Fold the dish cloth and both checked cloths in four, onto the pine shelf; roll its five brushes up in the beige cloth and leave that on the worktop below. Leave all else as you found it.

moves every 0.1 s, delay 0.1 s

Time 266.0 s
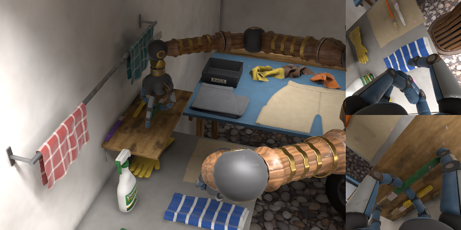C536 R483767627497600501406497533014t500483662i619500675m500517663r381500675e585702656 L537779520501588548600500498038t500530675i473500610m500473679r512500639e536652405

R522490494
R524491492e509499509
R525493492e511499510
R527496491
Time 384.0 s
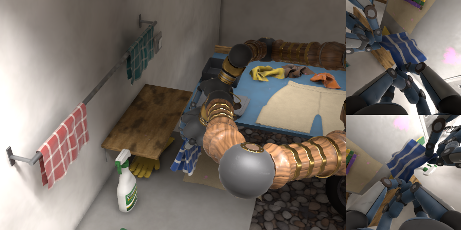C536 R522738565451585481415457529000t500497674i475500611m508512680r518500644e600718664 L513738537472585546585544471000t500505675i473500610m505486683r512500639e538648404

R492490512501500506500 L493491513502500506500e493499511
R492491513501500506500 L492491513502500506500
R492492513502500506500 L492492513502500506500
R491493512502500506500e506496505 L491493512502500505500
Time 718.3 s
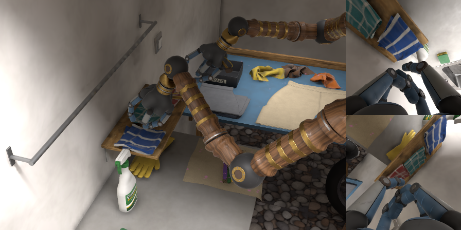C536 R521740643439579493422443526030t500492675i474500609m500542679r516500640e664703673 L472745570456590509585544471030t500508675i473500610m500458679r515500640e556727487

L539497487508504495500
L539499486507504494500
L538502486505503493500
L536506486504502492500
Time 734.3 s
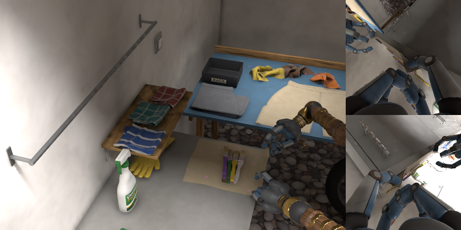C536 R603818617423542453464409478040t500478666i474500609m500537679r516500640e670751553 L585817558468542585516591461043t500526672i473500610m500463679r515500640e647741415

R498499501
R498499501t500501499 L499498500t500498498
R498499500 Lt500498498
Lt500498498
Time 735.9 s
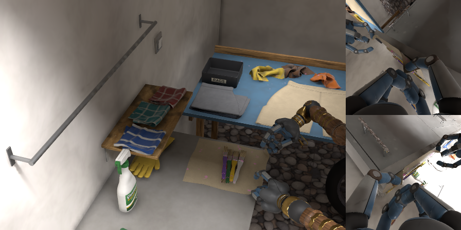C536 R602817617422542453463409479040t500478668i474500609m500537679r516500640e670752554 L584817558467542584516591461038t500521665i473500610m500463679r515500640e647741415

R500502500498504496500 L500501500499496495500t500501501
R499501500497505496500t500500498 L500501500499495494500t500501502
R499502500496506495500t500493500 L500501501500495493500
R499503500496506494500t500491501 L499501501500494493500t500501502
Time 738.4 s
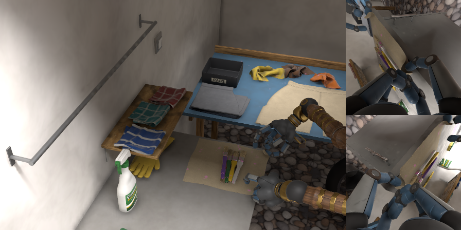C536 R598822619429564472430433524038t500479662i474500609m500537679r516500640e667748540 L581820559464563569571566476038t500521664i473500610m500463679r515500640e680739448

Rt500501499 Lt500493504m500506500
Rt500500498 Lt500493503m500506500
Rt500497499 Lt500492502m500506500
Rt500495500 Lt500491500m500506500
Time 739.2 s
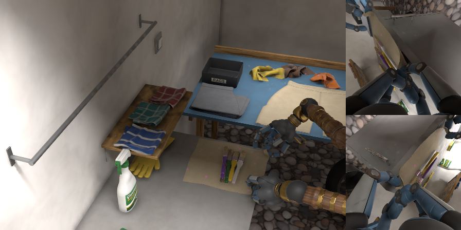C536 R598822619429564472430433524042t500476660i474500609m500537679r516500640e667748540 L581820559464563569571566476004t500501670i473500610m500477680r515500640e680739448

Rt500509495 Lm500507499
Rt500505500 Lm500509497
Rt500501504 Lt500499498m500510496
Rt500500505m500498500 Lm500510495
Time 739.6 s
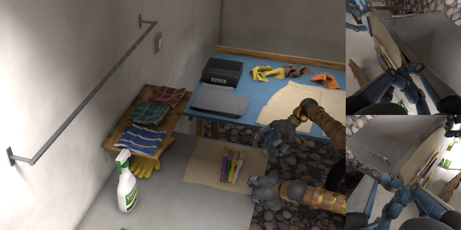C536 R598822619429564472430433524035t500483656i474500609m500537679r516500640e667748540 L581820559464563569571566476000t500499669i473500610m500484680r515500640e680739448

Rt500507505m500494501 Lm500510495
Rt500507505 Lm500511495
Rt500507505m500494501
Rt500507504m500494500 Lt500497499
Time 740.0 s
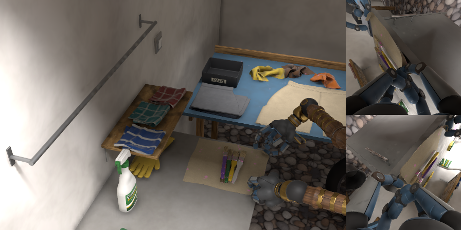C536 R598822619429564472430433524025t500488664i474500609m500532680r516500640e667748540 L581820559464563569571566476000t500501669i473500610m500486679r515500640e680739448

Rt500507504m500494501 Lm500511495
Rt500507503m500494500 Lt500497499m500511494
Rt500507502m500494500 Lt500498499
Rt500507501m500494500 Lt500498499
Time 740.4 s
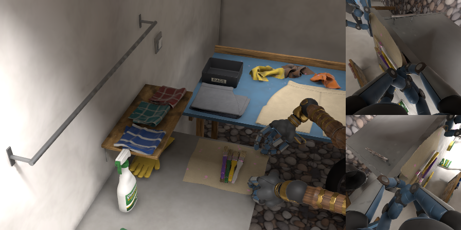C536 R598822619429564472430433524010t500496669i474500609m500526680r516500640e667748540 L581820559464563569571566476000t500500670i473500610m500486680r515500640e680739448

Rt500503502m500494500 Lt500499500
Rm500494500
Rt500501498m500492498 Lt500499501
Rt500500499m500491497 Lt500500501
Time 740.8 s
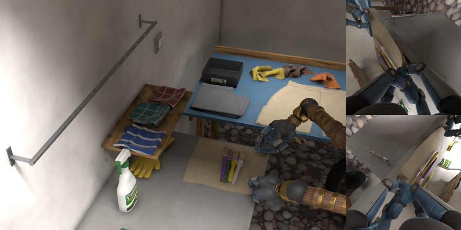C536 R598822619429564472430433524000t500500671i474500609m500519680r516500640e667748540 L581820559464563569571566476000t500500670i473500610m500486680r515500640e680739448

Rt500500499m500490497 Lt500501502
Rt500501498m500490496
Rm500490496 Lt500501502
Rm500490495
hold
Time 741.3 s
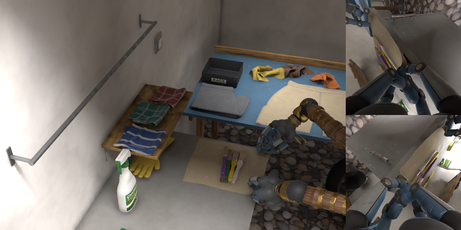C536 R598822619429564472430433524000t500499670i474500609m500512679r516500640e667748540 L581820559464563569571566476000t500501672i473500610m500487680r515500640e680739448

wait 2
R501498500501498498500t500503498
R501497500503496497500e497500500
R501496500505495496500
R500495499505494495500t500502499
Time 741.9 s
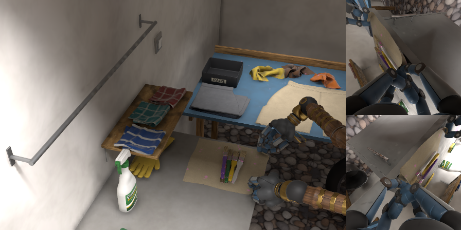C536 R599821619431567471428434520000t500499670i474500609m500512679r516500640e667748541 L581820559464563569571566476000t500501672i473500610m500487680r515500640e680739448

R500494499506494494500e498500499
R501494500506493493500e497499499
R500494500507492492500t500502500e501500500
R499494500508492492500t500501500e500500499
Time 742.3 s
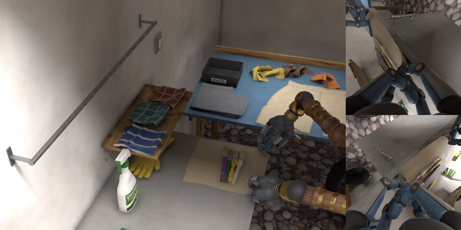C536 R599819619441575471420440508000t500499670i474500609m500512679r516500640e666748540 L581820559464563569571566476000t500501672i473500610m500487680r515500640e680739448

R500494499508492492500t500501501e500500498
R499494498508491491500t500500501e498499498
R499494498508491491500t500499502e495499498
R499494498509491491500e498499498
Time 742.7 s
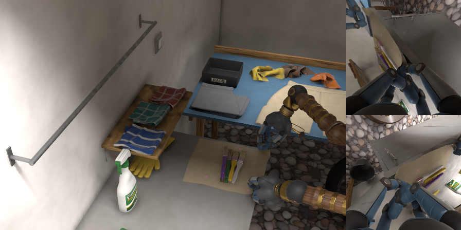C536 R599817619453584474414449492000t500499671i474500609m500512679r516500640e666747539 L581820559464563569571566476000t500501672i473500610m500487680r515500640e680739448

R498494498509491491500e499499498
R498495498508491491500e500499499
R498495498508491492500e500499498
R498495497508492492500e501500498
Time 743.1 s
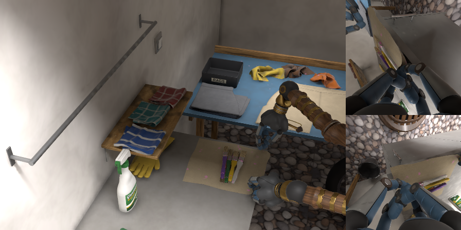C536 R599815618470594480410466472000t500499672i474500609m500512679r516500640e665747539 L581820559464563569571566476000t500501672i473500610m500487680r515500640e680739448

R498496497507492492500e499499497
R498497497507493493500e499499497
R498497497506494494500e499499496
R498497497506494494500
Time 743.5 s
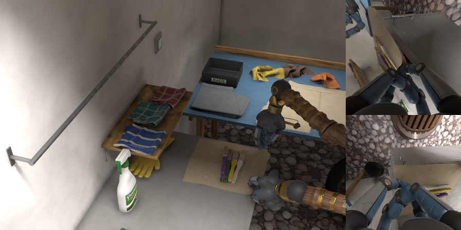C536 R598814618484598488411480458000t500499672i474500609m500512679r516500640e665747537 L581820559464563569571566476000t500501672i473500610m500487680r515500640e680739448

R499498498505495495500
R499498498504496497500
R500499499502498498500
hold
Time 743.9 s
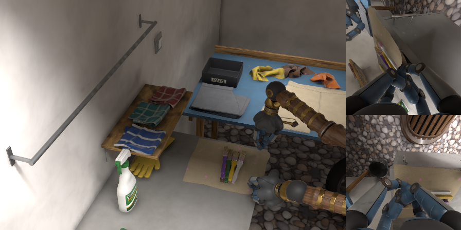C536 R598813617492600495414490450000t500499672i474500609m500512679r516500640e666747537 L581820559464563569571566476000t500501672i473500610m500487680r515500640e680739448

hold
hold
Rt500494503m500504500
Rt500490503m500506501
Rt500490503m500506501
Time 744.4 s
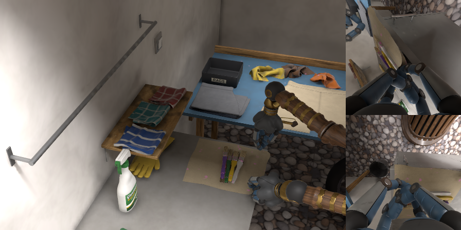C536 R598813617492600495414491450000t500497673i474500609m500514679r516500640e666747538 L581820559464563569571566476000t500501672i473500610m500487680r515500640e680739448

Rt500489503m500506501
Rt500489502m500506500
Rt500489502m500506500
Rt500489501m500506500
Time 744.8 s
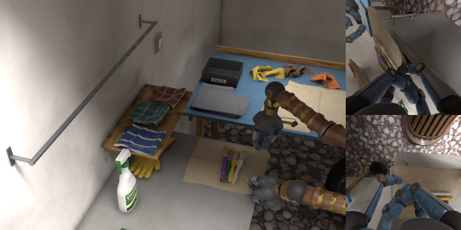C536 R598813617492600495414491450018t500483676i474500609m500521680r516500640e666747538 L581820559464563569571566476000t500501672i473500610m500487680r515500640e680739448

Rt500489501m500506500
Rt500493500m500506500
Rt500498499m500506500
Rt500501498m500506500
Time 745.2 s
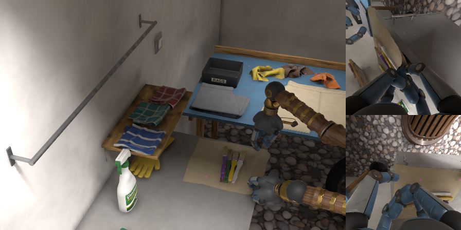C536 R598813617492600495414491450036t500471677i474500609m500527680r516500640e666747538 L581820559464563569571566476000t500501672i473500610m500487680r515500640e680739448

Rm500504499
hold
R500500500500499500500e497499498
R500505499500495500500e494498495
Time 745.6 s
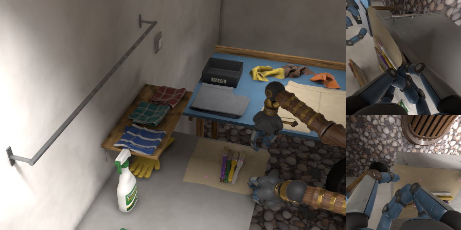C536 R598813617492600495414491450039t500473675i474500609m500532679r516500640e666747538 L581820559464563569571566476000t500501672i473500610m500487680r515500640e680739448

R500510497500490501500e493498495
R500512496500488501500e498500498
R501511497500488501500e503501502
R501511498500488501500e504501505
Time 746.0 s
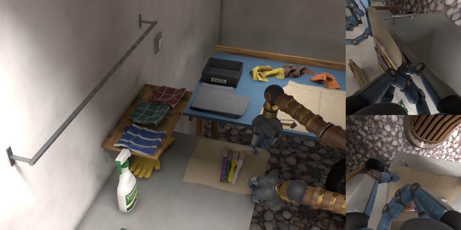C536 R597817616492600494423490437040t500473675i474500609m500532679r516500640e664746536 L581820559464563569571566476000t500501672i473500610m500487680r515500640e680739448

R500511498500489501500
R500507498500494500500
hold
R501499499500500500500
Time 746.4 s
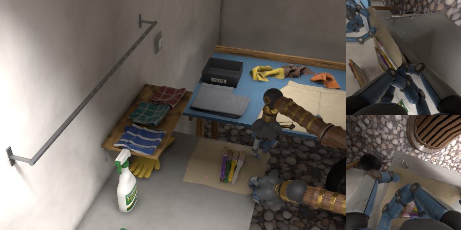C536 R597821615493599493431490428040t500473675i474500609m500532679r516500640e666747538 L581820559464563569571566476000t500501672i473500610m500487680r515500640e680739448

hold
hold
hold
R500501500
R500502500
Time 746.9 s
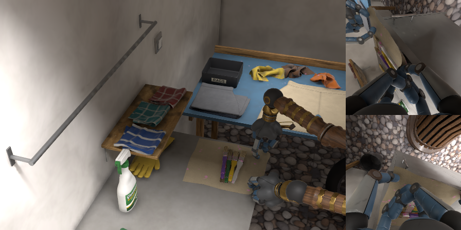C536 R597821615493599493431490428040t500473675i474500609m500532679r516500640e666747538 L581820559464563569571566476000t500501672i473500610m500487680r515500640e680739448

hold
R501501500
hold
R501501499
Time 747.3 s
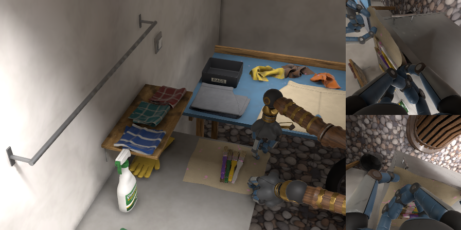C536 R597822615493599492431490428040t500473675i474500609m500532679r516500640e666747538 L581820559464563569571566476000t500501672i473500610m500487680r515500640e680739448

R500501499
R500501499
hold
R501502499
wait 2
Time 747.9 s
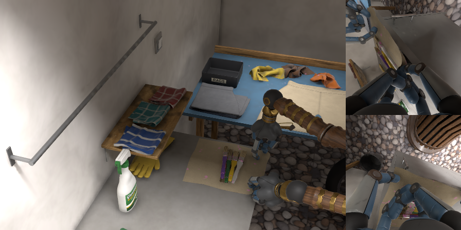C536 R597822615493600493431490428038t500474674i474500609m500532679r516500640e666747538 L581820559464563569571566476000t500501672i473500610m500487680r515500640e680739448

hold
hold
R500502499
hold
hold
R500502499
R500503499
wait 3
Rt500503501m500495500
Rt500506504m500494500
hold
Rt500506503m500494500
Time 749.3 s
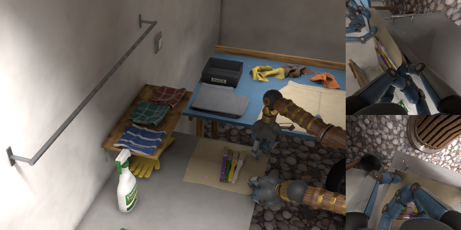C536 R597823615493600493431490428034t500477674i474500609m500530679r516500640e666747538 L581820559464563569571566476000t500501672i473500610m500487680r515500640e680739448

Rt500507502m500494500
Rt500509499m500494500
Rt500512497m500494500
Rt500511496m500494500
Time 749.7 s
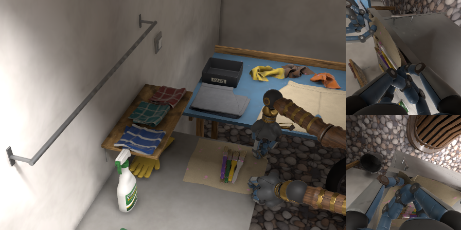C536 R597823615493599493431490428013t500491675i474500609m500523679r516500640e666747538 L581820559464563569571566476000t500501672i473500610m500487680r515500640e680739448

Rt500508496m500494499
Rm500494500
Rm500493499
Rm500493498
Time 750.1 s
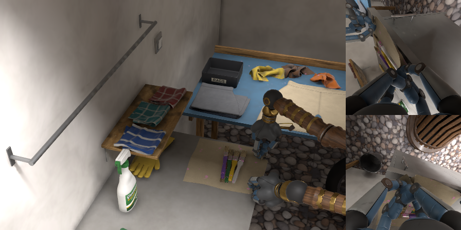C536 R597823615492599492431489428000t500501671i474500609m500517678r516500640e666747538 L581820559464563569571566476000t500501672i473500610m500487680r515500640e680739448

Rm500491497
Rm500491496
Rm500491496
Rm500490496
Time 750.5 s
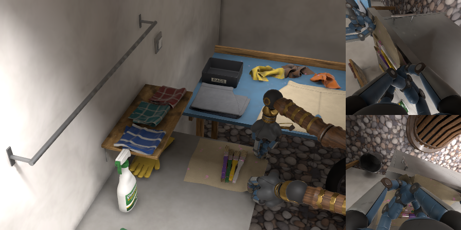C536 R597822615492599492431489428000t500500672i474500609m500514678r516500640e666747538 L581820559464563569571566476000t500501672i473500610m500487680r515500640e680739448

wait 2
Rm500489495
Rm500489494
hold
Rm500489494
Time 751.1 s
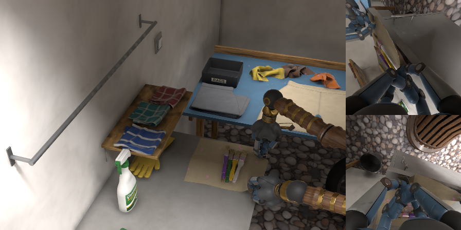C536 R597822615492599492431489428000t500499672i474500609m500512678r516500640e666747538 L581820559464563569571566476000t500501672i473500610m500487680r515500640e680739448

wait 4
Le495502493
Le491503488
Le490503487
Le490503488
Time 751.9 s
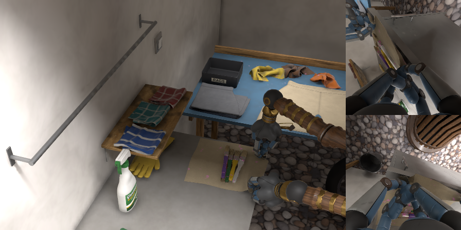C536 R597822615492599492431489428000t500499672i474500609m500512678r516500640e666747538 L581820559464563569571566476000t500501672i473500610m500487680r515500640e678740445

Le490502488
L501500500e490502488
Le490502489
R501502500 L500497500499500500500e493502493
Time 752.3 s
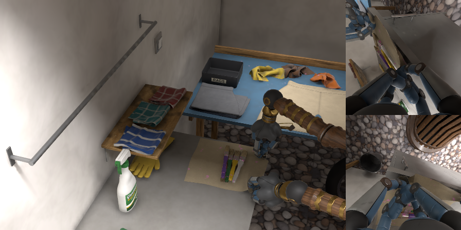C536 R597822615492599492431489428000t500499672i474500609m500512678r516500640e666747538 L581820559464563569571566476000t500501672i473500610m500487680r515500640e674741440

R501500500502500500500e496498494 L500494500498499499500e498500498
R500498501e496497492 L501493501
R499496500502500500500e498497495 L501492501498499499500
R498494500503500500500e498497494 L500491500498499498500
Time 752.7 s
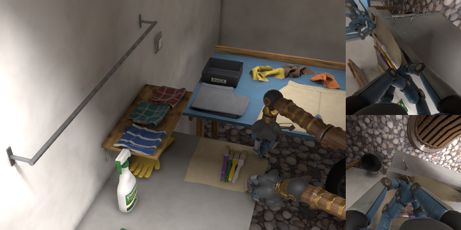C536 R597822615492599494431490428000t500499672i474500609m500512678r516500640e665746536 L581818559464565567572565476000t500501672i473500610m500487680r515500640e672741438

R499493500503500500500e497496491 L500491500498499498500
R499494499503500500500e498497493 L500492500498499499500
hold
hold
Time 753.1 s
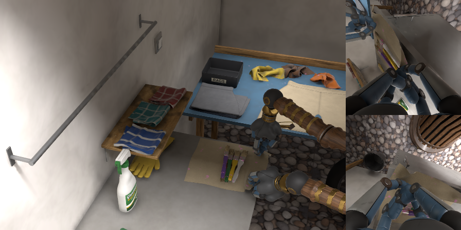C536 R596820615492600498431493428000t500498672i474500609m500512678r516500640e664745533 L580814559465568565574563475000t500501672i473500610m500487680r515500640e674741440

hold
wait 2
R502495499
R503490499
R503488499e497498495
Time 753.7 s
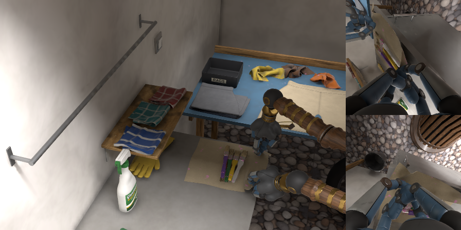C536 R596819615492600499431494428000t500498672i474500609m500512678r516500640e664745533 L580814559465568564574563475000t500501672i473500610m500487680r515500640e675741441

R503489499e493497494
R502494499e495498496
hold
hold
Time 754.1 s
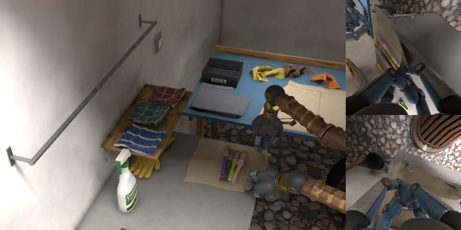C536 R597814614492600498431494428000t500498672i474500609m500512678r516500640e663744531 L580814559465568564574563475000t500501672i473500610m500487680r515500640e675741441

hold
hold
Rt500489503m500506501
hold
Rt500489503
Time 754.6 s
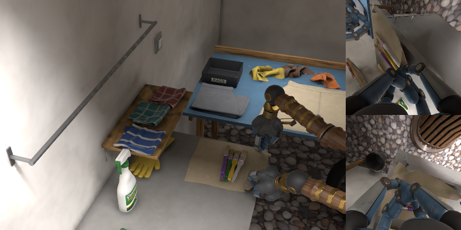C536 R597814614492600498431494428000t500494673i474500609m500513678r516500640e663744531 L580814559465568564574563475000t500501672i473500610m500487680r515500640e675741441

Rt500489502m500506500
Rt500489502m500506500
Rt500489501m500506500
Rt500489501m500506500
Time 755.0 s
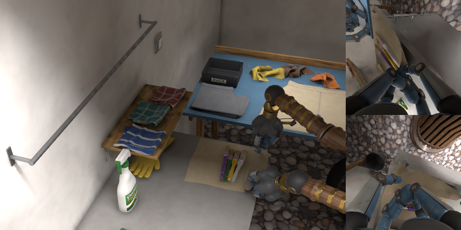C536 R597815614492600498431494428018t500482676i474500609m500519678r516500640e663744531 L580814559465568564574563475000t500501672i473500610m500487680r515500640e675741441

Rt500493500m500506500
Rt500497499m500506500
Rt500501498m500506500
Rm500506500
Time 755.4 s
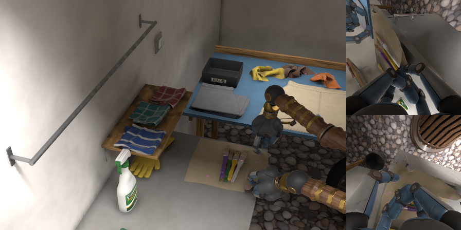C536 R597815614492600498431494428036t500472676i474500609m500527679r516500640e663744531 L580814559465568564574563475000t500501672i473500610m500487680r515500640e675741441

Rm500507500
Rm500508500
R501499500t500499500
R502499500499502501500
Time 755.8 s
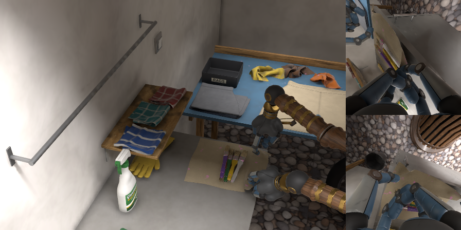C536 R597814614492600498431494428042t500473675i474500609m500535678r516500640e663744531 L580814559465568564574563475000t500501672i473500610m500487680r515500640e675741441

R503499499497504503500
R504499499496505504500
R505499499496505504500
R506499498496506504500
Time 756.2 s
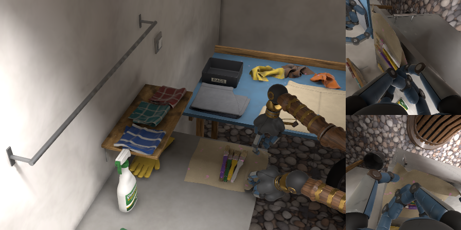C536 R598814614488599495427488432045t500472675i474500609m500537678r516500640e662743530 L580814559465568564574563475000t500501672i473500610m500487680r515500640e675741441

R506499498495507505500
R506500498494508506500
R507500498494508506500
R507499498494509506500e490495493
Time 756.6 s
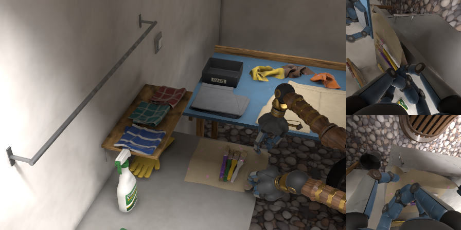C536 R600814613480597490422478441045t500472675i474500609m500537678r516500640e660742527 L580814559465568564574563475000t500501672i473500610m500487680r515500640e675741441

R507499498494510507500e488495493
R507500497493509507500e490496494
R507500497493509507500e490497496
R507500497493510507500
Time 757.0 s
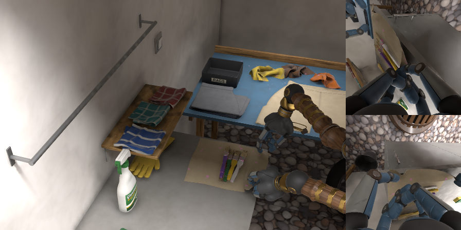C536 R602814612467593483418463457045t500472675i474500609m500537678r516500640e656740524 L580814559465568564574563475000t500501672i473500610m500487680r515500640e675741441

R508501497492511507500
R507501497492511508500
R507501497493510508500
R507502496493510507500
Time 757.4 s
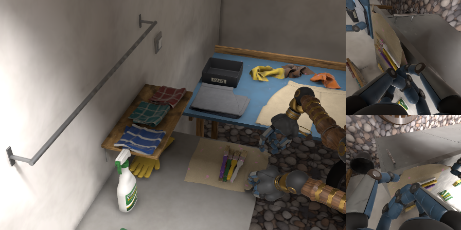C536 R604814610455587480417451473045t500472675i474500609m500537678r516500640e651739523 L580814559465568564574563475000t500501672i473500610m500487680r515500640e675741441

R507503495492510507500e486497499
R506504495493509507500
R506506496493509507500e498500500
R505508497493509506500e507502500
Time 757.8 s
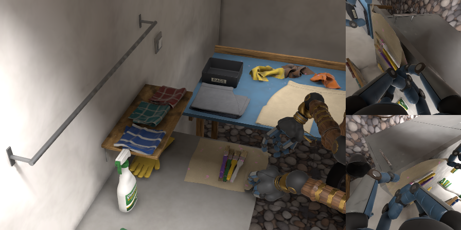C536 R607815608441578479421439494045t500472675i474500609m500537678r516500640e646737522 L580814559465568564574563475000t500501672i473500610m500487680r515500640e675740441

R505508498494509506500e504501501 L501499500
R505508498495508506500e498500501
R504509498495507505500e502501502
R502511499495506505500e507503503
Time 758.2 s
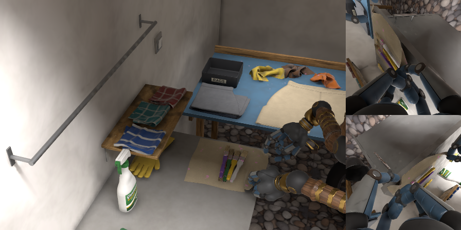C536 R608819607431570480428432510045t500472675i474500609m500537678r516500640e647738523 L580814559465568564574563475000t500501672i473500610m500487680r515500640e675740441

R502512500496506505500e507504503
R502514500496506504500
R502515501497505503500
R502510501
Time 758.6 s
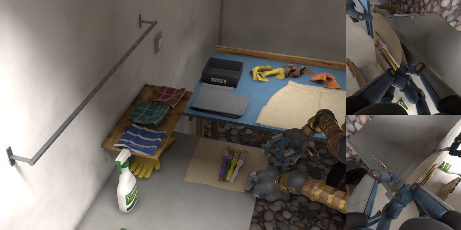C536 R609825607425564482434428521045t500472675i474500609m500537678r516500640e649739524 L580814559465568564574563475000t500501672i473500610m500487680r515500640e675741441

hold
hold
R497499499
R493499499
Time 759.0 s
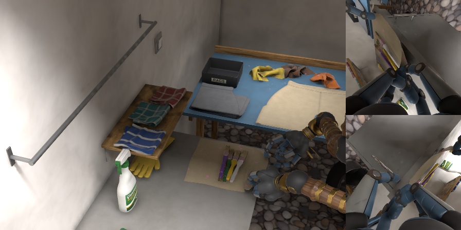C536 R609826608424563483434428522045t500472675i474500609m500537678r516500640e649740525 L580814559465568564574563475000t500501672i473500610m500487680r515500640e675741441

R490499499
R489500498
R489501498
R490503499
